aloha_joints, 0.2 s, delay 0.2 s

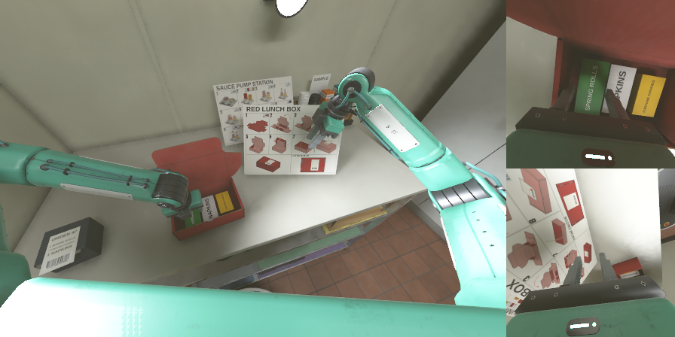R joints 68 38 -50 101 -100 101 -37, 618 -175 225, 12 28 -95, -99 -1 -12, 34. L joints 98 54 -123 137 58 -74 114, 418 246 46, 23 11 -97, 41 -91 0, 60. Torso joints 688. Base. Head 3 47. Camera 135 5 597, 67 4 -74, 5 -100 0
[1.704, 0.940, -2.152, 2.393, 1.014, -1.294, 1.996, 0.55, 1.181, 0.661, -0.864, 1.760, -1.746, 1.763, -0.651, 0.31, 0.688, 0.000, 0.000, 0.000, 0.054, 0.826]

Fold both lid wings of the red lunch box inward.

[1.855, 0.940, -2.072, 2.415, 1.241, -1.318, 1.770, 0.55, 1.178, 0.662, -0.866, 1.759, -1.748, 1.760, -0.653, 0.32, 0.690, 0.000, 0.000, 0.000, 0.054, 0.826]
